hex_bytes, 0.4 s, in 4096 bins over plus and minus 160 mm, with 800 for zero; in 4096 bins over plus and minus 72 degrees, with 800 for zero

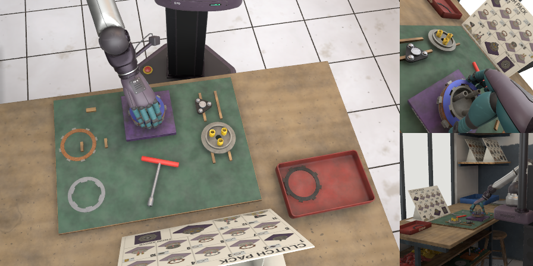R -105 1064 576, 2 100 -2, 54 -3 -84, 96, tips 15 -13 123, 21 100 125, 4 101 126, -13 100 122, -28 96 107. Base. Camera 1949, 4 90 42, 100 -4 0

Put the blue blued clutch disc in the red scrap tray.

8008008008008008000007EE7457B980E8817E78008787F27EE85D7FD8008397E6800800800
